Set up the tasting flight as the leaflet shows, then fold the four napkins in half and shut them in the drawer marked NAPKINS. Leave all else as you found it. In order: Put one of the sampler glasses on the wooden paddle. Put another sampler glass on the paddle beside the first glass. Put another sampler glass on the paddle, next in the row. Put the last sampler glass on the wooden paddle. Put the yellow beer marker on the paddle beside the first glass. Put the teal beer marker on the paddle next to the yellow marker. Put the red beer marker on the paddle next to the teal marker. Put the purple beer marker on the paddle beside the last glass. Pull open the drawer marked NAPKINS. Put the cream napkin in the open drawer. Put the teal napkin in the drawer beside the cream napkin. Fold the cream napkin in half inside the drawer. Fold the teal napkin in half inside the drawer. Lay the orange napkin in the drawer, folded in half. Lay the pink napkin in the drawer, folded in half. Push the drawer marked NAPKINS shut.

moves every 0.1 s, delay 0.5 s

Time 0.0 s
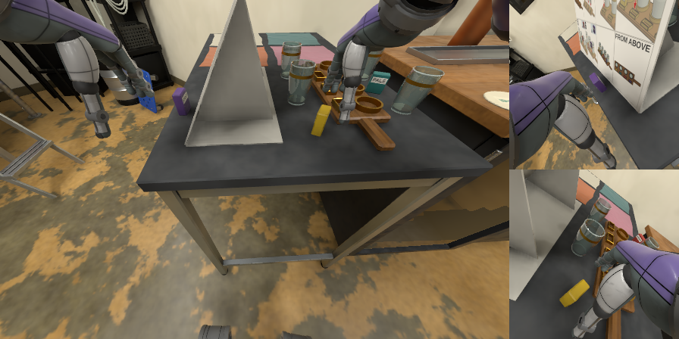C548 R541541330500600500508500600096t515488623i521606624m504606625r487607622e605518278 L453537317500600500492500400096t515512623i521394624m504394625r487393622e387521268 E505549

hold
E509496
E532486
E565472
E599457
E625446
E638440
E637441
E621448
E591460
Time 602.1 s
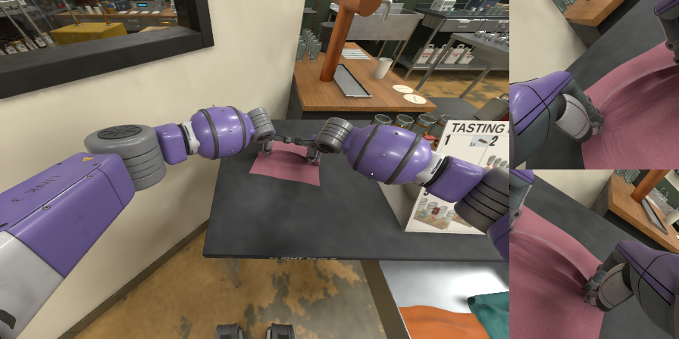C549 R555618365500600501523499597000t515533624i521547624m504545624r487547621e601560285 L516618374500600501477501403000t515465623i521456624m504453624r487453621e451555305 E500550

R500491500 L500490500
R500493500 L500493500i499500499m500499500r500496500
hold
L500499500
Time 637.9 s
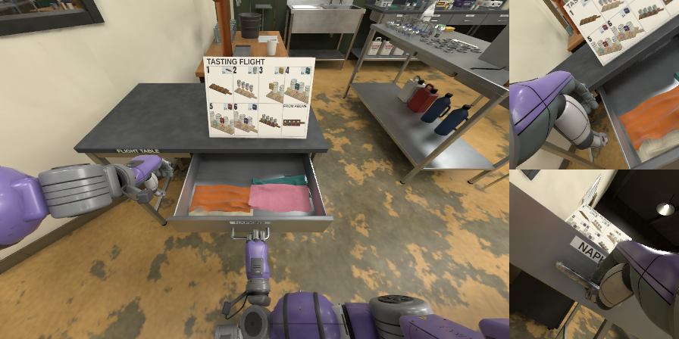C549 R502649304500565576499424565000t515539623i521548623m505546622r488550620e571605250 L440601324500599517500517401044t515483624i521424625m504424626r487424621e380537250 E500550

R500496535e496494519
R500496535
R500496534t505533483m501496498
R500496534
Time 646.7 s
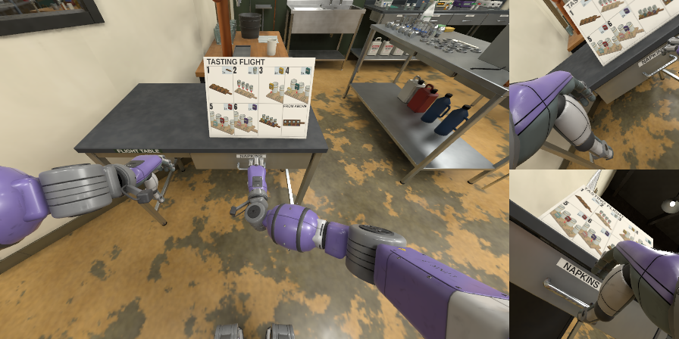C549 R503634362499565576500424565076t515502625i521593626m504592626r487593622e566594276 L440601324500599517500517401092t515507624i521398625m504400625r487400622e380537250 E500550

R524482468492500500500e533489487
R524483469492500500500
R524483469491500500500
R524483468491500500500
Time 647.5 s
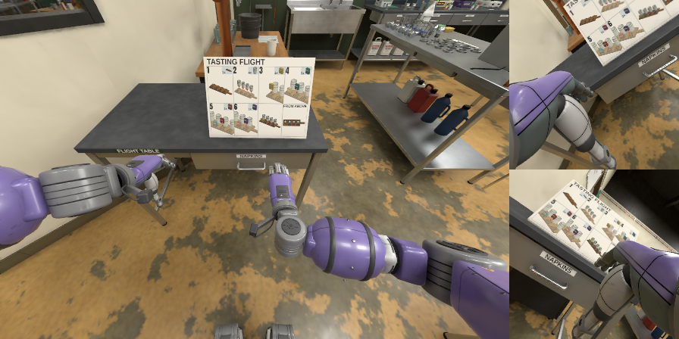C549 R522620335499581559499441581096t515488623i521605624m504606625r487607622e595587266 L440601324500599517500517401096t515512623i521394624m504394625r487393622e380537250 E500550

R518488476493500500500e519483489
R510493488
R503499497
hold
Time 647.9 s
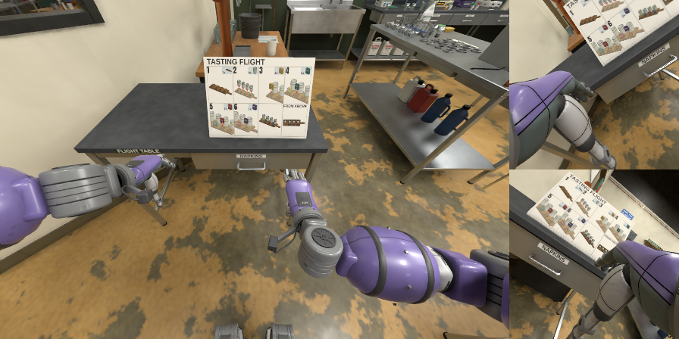C549 R530613322499586551500449586096t515488623i521605624m504606625r487607622e604582262 L440601324500599517500517401096t515512623i521394624m504394625r487393622e380537250 E500550

hold
R500500500
hold
hold
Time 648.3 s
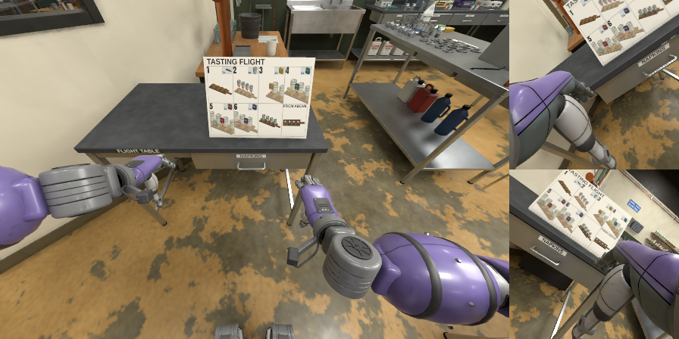C549 R536609314499590544499456590096t515488623i521605624m504606625r487607622e612575257 L440601324500599517500517401096t515512623i521394624m504394625r487393622e380537250 E500550

hold
hold
hold
hold
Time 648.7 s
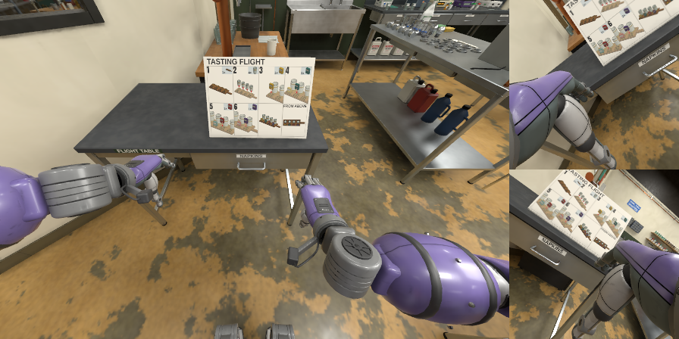C549 R537609314499590544499456590096t515488623i521605624m504606625r487607622e612575257 L440601324500599517500517401096t515512623i521394624m504394625r487393622e380537250 E500550

hold
hold
hold
hold
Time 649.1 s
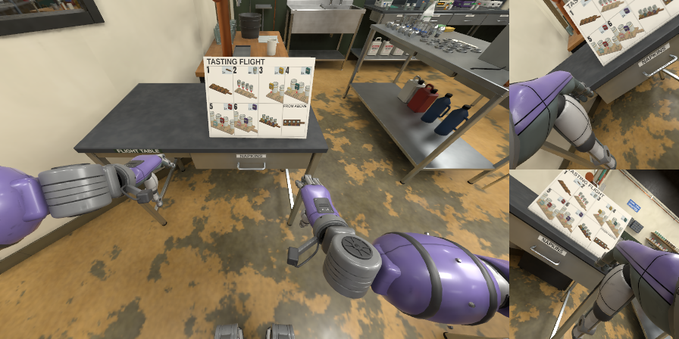C549 R537609314499590544499456590096t515488623i521605624m504606625r487607622e612575257 L440601324500599517500517401096t515512623i521394624m504394625r487393622e380537250 E500550

hold
hold
hold
hold
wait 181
done
